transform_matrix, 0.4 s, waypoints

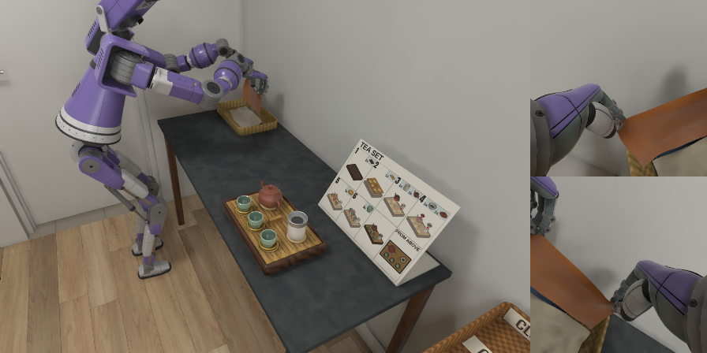R 686 -28 961, 20 0 -98, 98 2 20, 0, tips 14 36 123, 21 47 125, 7 47 122, -13 47 121. L 716 186 960, 20 1 -98, -98 -3 -20, 0, tips 15 -49 120, 23 -57 126, 4 -54 125, -13 -49 122. Base. Camera -65 -1518 1636, 38 72 -59, 89 -45 3
right matrix: -0.024 0.979 0.204 0.686 1.000 0.024 0.001 -0.028 -0.004 0.204 -0.979 0.961; gripper: 0.000; thumb: 0.014 0.036 0.123; index: 0.021 0.047 0.125; middle: 0.007 0.047 0.122; ring: -0.013 0.047 0.121
left matrix: 0.032 -0.980 0.196 0.716 -0.999 -0.031 0.009 0.186 -0.003 -0.196 -0.981 0.960; gripper: 0.000; thumb: 0.015 -0.049 0.120; index: 0.023 -0.057 0.126; middle: 0.004 -0.054 0.125; ring: -0.013 -0.049 0.122
base: 0.000 0.000 0.000

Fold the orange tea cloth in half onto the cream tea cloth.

right matrix: -0.025 0.978 0.208 0.689 1.000 0.025 0.001 -0.029 -0.004 0.208 -0.978 0.960; thumb: 0.020 0.074 0.102; index: 0.018 0.023 0.111; middle: 0.005 0.040 0.118; ring: -0.013 0.048 0.121
left matrix: 0.033 -0.977 0.208 0.720 -0.999 -0.031 0.010 0.187 -0.004 -0.209 -0.978 0.960; thumb: 0.020 -0.078 0.102; index: 0.019 -0.030 0.112; middle: 0.005 -0.043 0.119
